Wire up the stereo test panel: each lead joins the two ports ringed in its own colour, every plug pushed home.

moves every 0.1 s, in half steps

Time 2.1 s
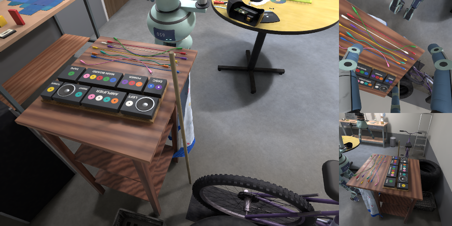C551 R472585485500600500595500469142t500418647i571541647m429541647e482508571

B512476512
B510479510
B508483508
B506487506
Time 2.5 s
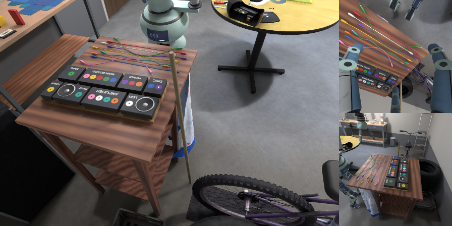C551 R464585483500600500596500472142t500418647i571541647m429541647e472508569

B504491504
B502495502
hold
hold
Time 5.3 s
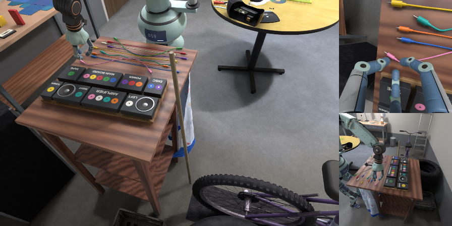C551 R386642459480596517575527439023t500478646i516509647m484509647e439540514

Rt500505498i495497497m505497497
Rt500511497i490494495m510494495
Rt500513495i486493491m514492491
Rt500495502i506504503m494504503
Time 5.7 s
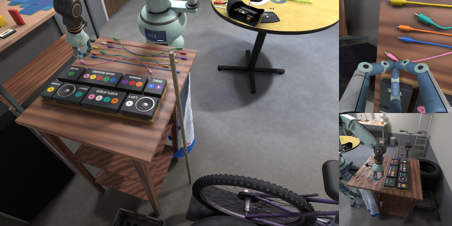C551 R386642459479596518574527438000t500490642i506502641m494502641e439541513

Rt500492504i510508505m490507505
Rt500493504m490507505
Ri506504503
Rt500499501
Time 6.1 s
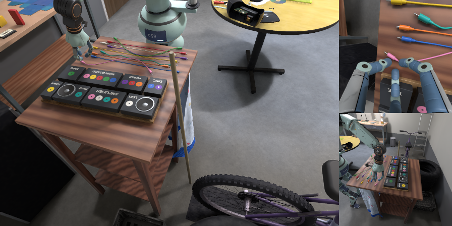C551 R386642459479596518574527438019t500482646i515509646m485508646e439541513

hold
hold
R490512505500498502500
R479522511
R481526509
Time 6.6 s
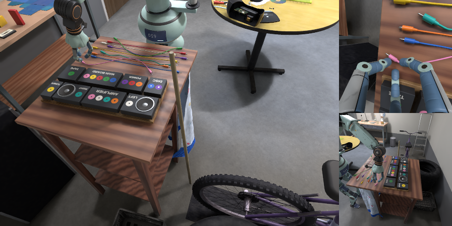C551 R384644460478596518574528439021t500481647i516509647m484509646e438542513

R492526504
R500524502500498500500
R500522500
hold
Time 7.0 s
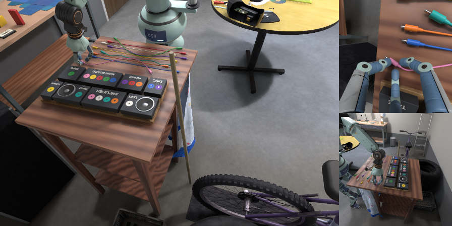C551 R383650460478596517575528440021t500481647i516509647m484509647e437544512

R500504500
hold
hold
hold
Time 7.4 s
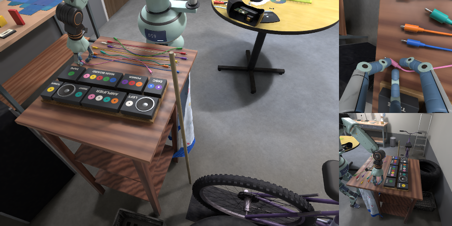C551 R383651460478596517575528440021t500481647i516509647m484509647e437544512

R500502500
R500506500500502500500
hold
hold
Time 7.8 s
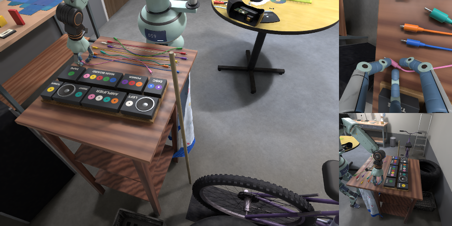C551 R383651460478596517574528439021t500481647i516509646m484509646e437545511

hold
R498506502
R494506504500498498500t500501500
R492506505
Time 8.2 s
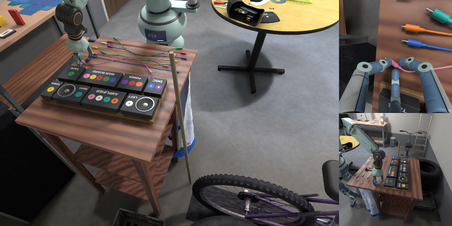C551 R382651461479596517575527440020t500483646i515509646m484509646e436545512

R492508507
Ri501500500
Rt500497501
hold
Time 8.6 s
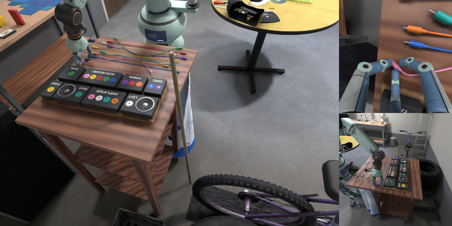C551 R381651461479596517575527440019t500483646i515509646m484509646e436544512

Ri502501501m499501501
Rt500497501
hold
Rt500497502
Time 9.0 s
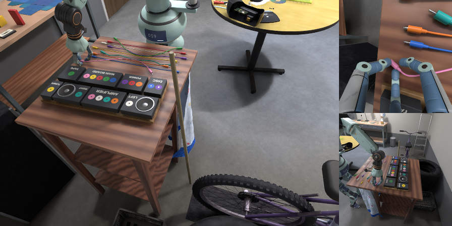C551 R381651461479596517575527440020t500481646i516509646m485509646e436544512

hold
R498506502t500499501i497498501m503498501
R496506504500502500500t500499500
R494504506t500500499i496498500m504498500
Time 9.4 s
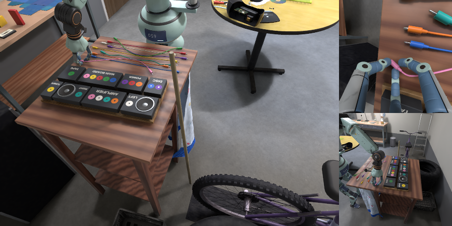C551 R381651462479596517574527439017t500480647i513507647m487507647e436544512

R494506506i495498500m505498500
R494506506t500501500i499500500m501500500
R496504504t500504499i496498498m504498498
R496502502t500507498i493496496m507496496
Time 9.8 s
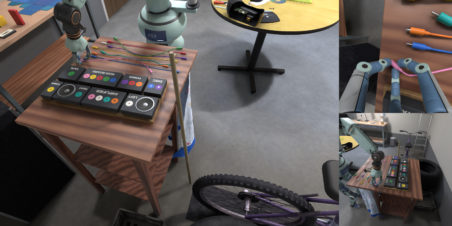C551 R380651463479596517574527439014t500482646i512507647m488506647e435544512

R498494502
R500480502m507496496
R500464500t500503499i492497496m508497496
R500460500t500501499
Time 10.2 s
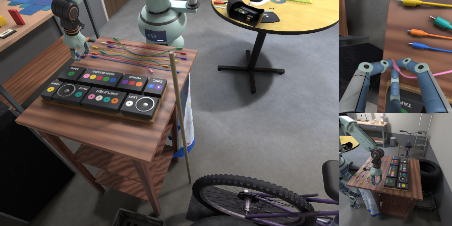C551 R380646463479596517574527439010t500486645i511505646m489505646e436542514

R500478500i492499496
R500492500
hold
hold
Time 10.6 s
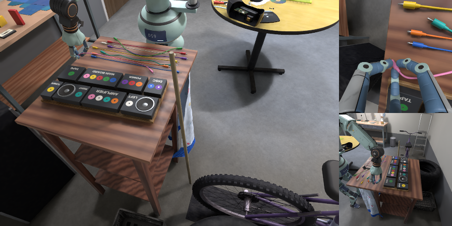C551 R380644463479596517574527439010t500485645i510505645m489505646e437541515

Rm509499496
Ri492500497
hold
Ri491499496m510498495
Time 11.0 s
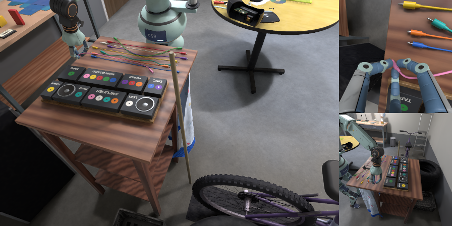C551 R380644463479596517574527439010t500485645i511505646m489505646e437541515

R502480492494506494500t500506497i485496492m516494491
R505456482487512487500t500511495i479492487m522491486
R514442461481514485500i479492486
R526444439479516483500i479493487
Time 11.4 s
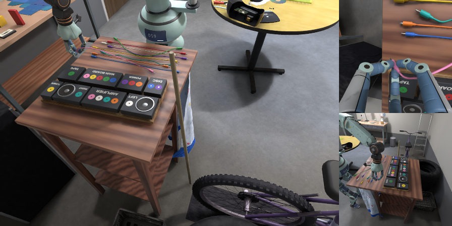C551 R383634456489599508570514430006t500488644i510505645m490505645e436539517

R535452422481516483500t500508496m522492486
R539464414483514483500i479493487
R542472408481512483500
R542478410483512485500i478494487
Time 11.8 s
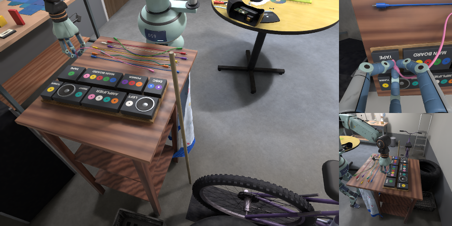C551 R392626437501600495563495423006t500488644i510505645m490505645e436544512

R544484410483512487500
R544490407483512487500m523492485
R544496405483514485500t500511495i481490488m520489487
R544504407483514485500
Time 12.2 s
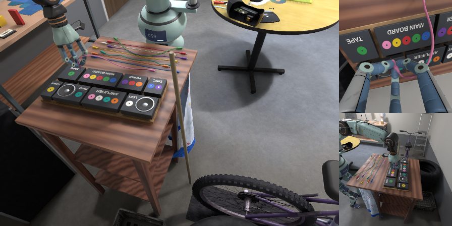C551 R400624418509598484555482419006t500488644i510505645m490505645e436555504

R545512413481514485500t500511494
R549520417477516483500i480490487
R542528428477516483500
R528534442479514483500
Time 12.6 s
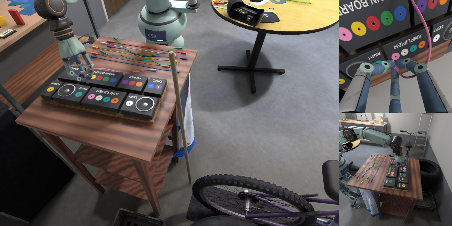C551 R411628400518593469543464417006t500488644i510504645m490504645e437565498

R513536455481514485500
R502536470485512487500
R497522486491508491500
R498510496
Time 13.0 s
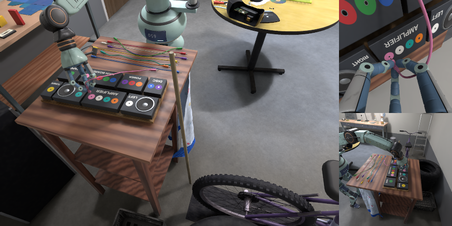C551 R412634393524587457532452418006t500488644i510504645m490504645e436569497

R500502500498500500500
hold
hold
hold
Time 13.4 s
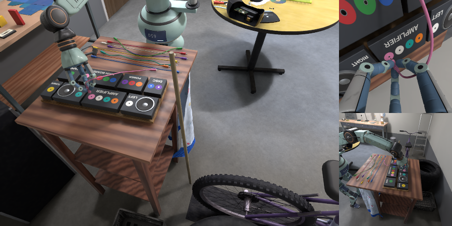C551 R412635393524587457532451419006t500488644i510504645m490504645e436569497

hold
hold
R500506498500500504500
R500512498500502506500
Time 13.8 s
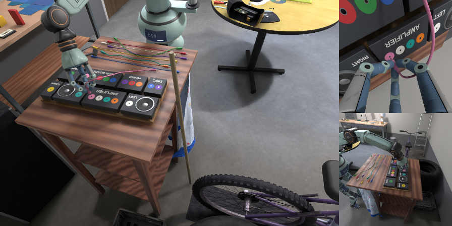C551 R412636392522587457532451419006t500488644i510504645m490504645e436569497

R502512498500502504500
R500508498
R500510498500500502500
R500510500
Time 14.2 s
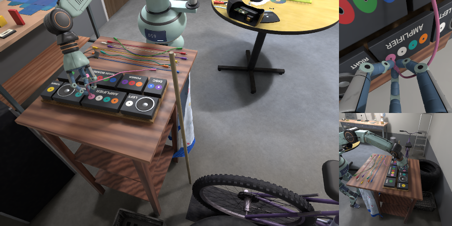C551 R412638392520588456533452419006t500488644i510504645m490504645e437568497

R500508500
hold
R500504500
hold
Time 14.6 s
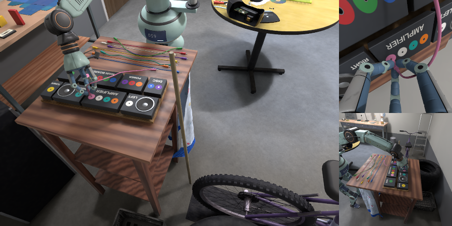C551 R412638392520588456533452419006t500489644i510504645m490504645e437568497

hold
R500508500
R500512500502500498500
R500516500
R500520500
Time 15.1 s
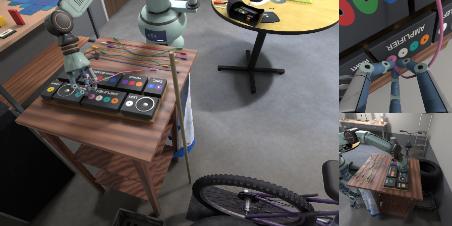C551 R412639392521588456532452419006t500489644i510504645m490505645e437569496

R500518500
R500520500
R500520500
hold
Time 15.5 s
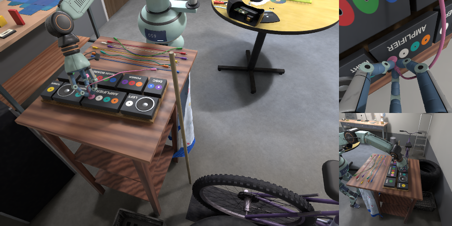C551 R412640392521587456532451419005t500490643i510505645m491505645e436570496

hold
hold
R502520500t500517489i471485477m529483476
R502522500t500523485i466481469m534480468
R502522498
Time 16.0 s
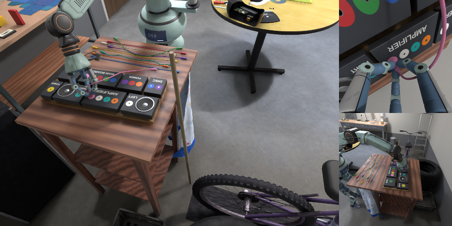C551 R412640392521587456532451419004t500491642i510504645m491505645e437569496

R500518498502500500500t500522485i465481468m534480468
hold
hold
R500508500t500519488i468483473m531481472
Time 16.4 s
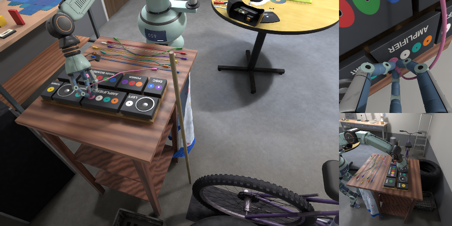C551 R412641392520588456532452419004t500492642i510505645m491506645e437570496

R500502500t500507496i482490487m518489487
R498502500t500494503i500501499m499500499
R498498502502502500500t500489504i508506501m492505501
R500476504504510498500t500488504i508506502m491505502
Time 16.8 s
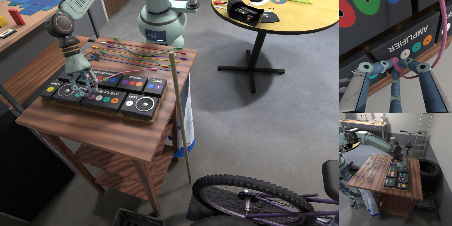C551 R412640393520588457531453417016t500483646i514508645m487508646e437570496

R502446508508518495500t500492502i507506501m492504501
R509424517512528493500t500498501i503502501m497501501
R516412525517538491500t500501500
R530414536521546489500
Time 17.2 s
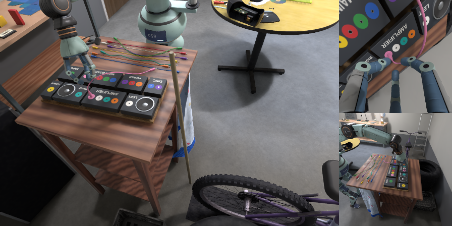C551 R414623397516591462506460408026t500479647i519511647m482510647e440561499

R543422547523550487500i499500500
R557442556523552487500i499499500
R564462560525552485500
R572480565525552485500
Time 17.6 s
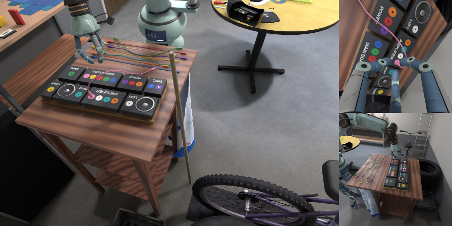C551 R426612408512595471471475407025t500480647i518510647m482510647e448544507

R574496565523552487500
R576510565523550487500
R576520563523548487500
R573532559521546487500
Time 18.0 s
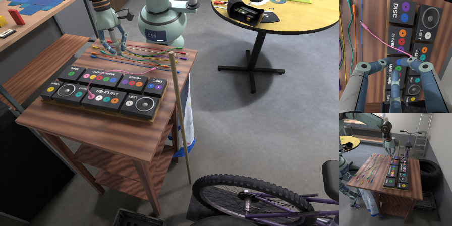C551 R442614422512598482436494423025t500480647i518510647m482510647e457532515

R571540556521546487500
R567550554523548487500
R563558552523548487500
R555564545523550487500
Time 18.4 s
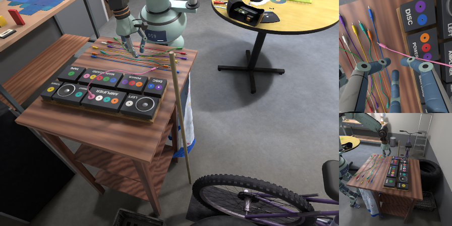C551 R459627436518598494411513456025t500480647i518510647m482510647e461529518

R548566537521550487500
R534566528519546487500
R523558517517538489500
R511548511515532491500
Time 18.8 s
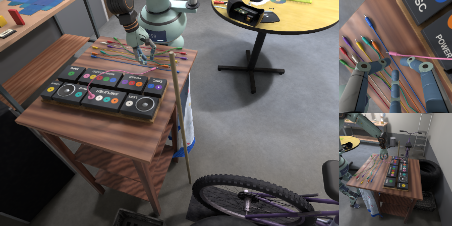C551 R466640441525597500404525489025t500480647i518510647m482510647e462532515

R504534504510524495500
R502520502506512496500
R500506500
hold
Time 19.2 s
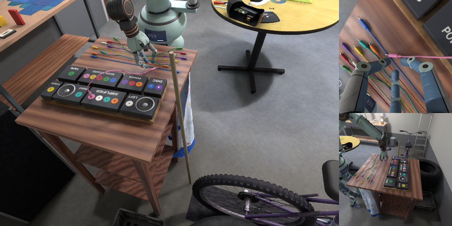C551 R466644442528596502404528498025t500480647i518510647m482510647e461535512

hold
R500480496498486500500t500502499i498499499m502499499
R500464494498472500500t500505498i494497497m506497497
R500466492500464500500t500501500i499500500m501499500
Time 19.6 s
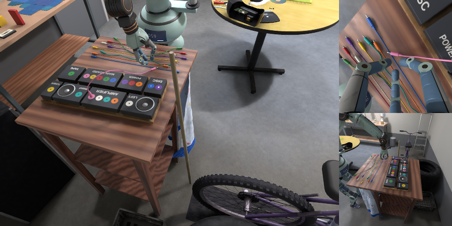C551 R466639441527596505405528484018t500483646i514508645m485509645e461534512

R501478486500458500500t500503499i496498498m505497498
R501502486500460500500t500506497i492495496m508495496
R501522490498464500500t500499501i502501501m499501501
R500534494498472500500
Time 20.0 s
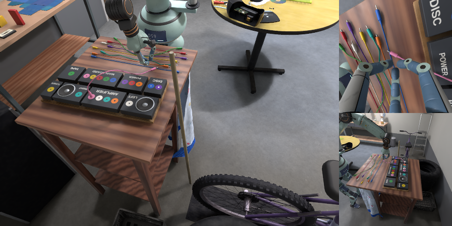C551 R467640439525596512414527458013t500484645i512507644m488507645e462538508

R500532496500482500500
R500520500
hold
R500500500
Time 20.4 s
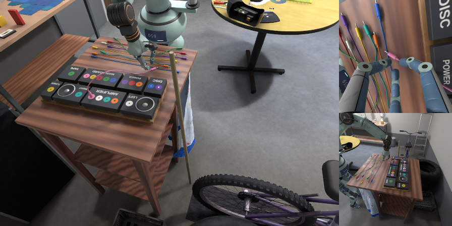C551 R467644439524596513416527453021t500482647i516509646m485509647e462541506

hold
R502502500
R512510505500498500500
R520518507
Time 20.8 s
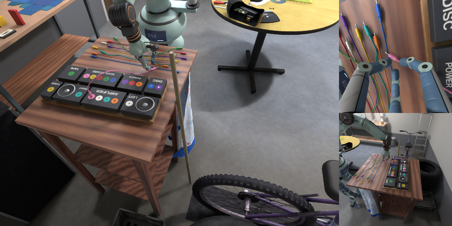C551 R468645439524596513416527452021t500482647i516509646m485509647e462541506

R516522505500498500500
R506522502
R500520502500498500500
R500518500
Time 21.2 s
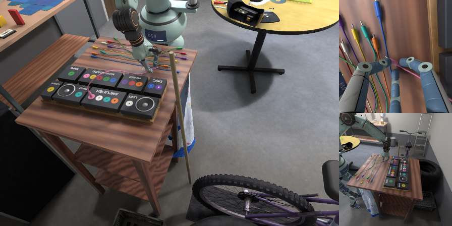C551 R470650440524596514417527451021t500482647i516509646m485509647e463543504

R500512500
hold
R500502500
hold
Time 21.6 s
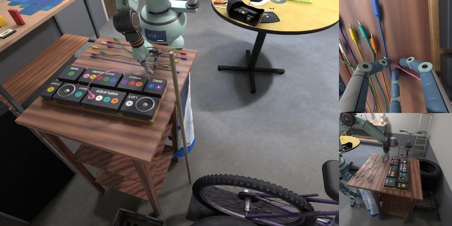C551 R470651440524596514417527451021t500482647i516509646m485509647e463543504

hold
hold
hold
R502504502
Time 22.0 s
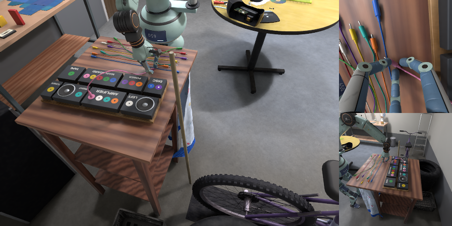C551 R470651440524596514417528451021t500482647i516509646m485509647e463543504

R506506504
R508506504t500499500
R508506504m499500500
R506506504
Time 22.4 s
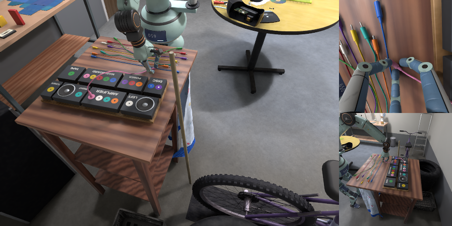C551 R471651440524596514417527451019t500483646i516509646m485509646e463543504

Rt500497501
Ri500500501
Rt500498501m498501501
hold
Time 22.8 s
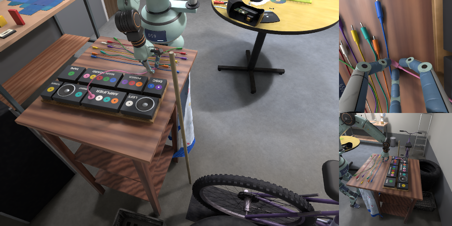C551 R471651441524596513417527451020t500481646i515509646m485509646e464543504

Rm498501501
Ri501501501
hold
Ri502501501m497501501
Rt500500501
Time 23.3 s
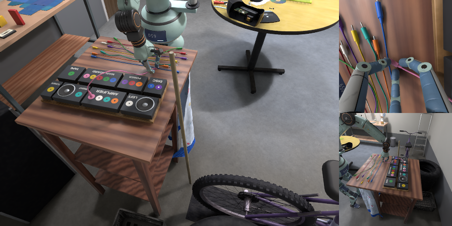C551 R471651441524596513417527451021t500480647i515509646m485509646e464543504

R502504502
R504506502t500501500
R504506502i502501501m498501501
R506506502
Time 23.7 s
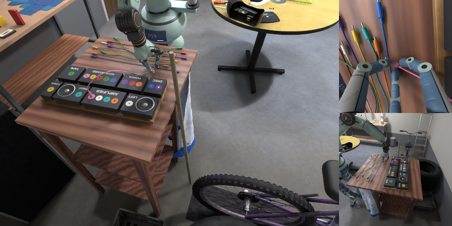C551 R471651441524596514417527451021t500481647i515509646m483509646e464542504

hold
Ri503500501
hold
hold
R500488500
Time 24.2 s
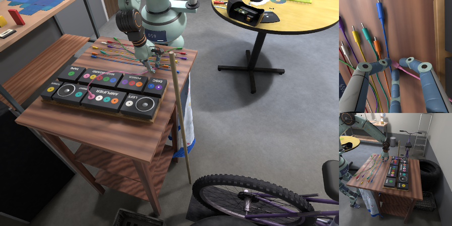C551 R472651441524596514417527451021t500482647i516509647m484510646e464542505

R498472498m499500501
R485466491500502500500i500501500m501499500
R475472486i499500500
R481486489502500500500i498500499
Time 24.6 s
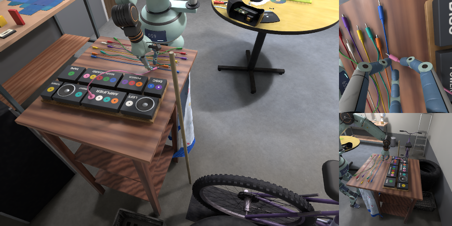C551 R469645439524596514417527452023t500482647i517510647m483509647e463541506

hold
hold
hold
R512508505498494500500
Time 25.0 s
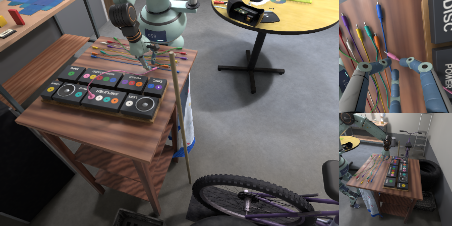C551 R468645439524596514417528452021t500482647i516509646m483509647e463542505

R519518509498490500500
R518520507500492500500
R508520502500494500500
R500520500
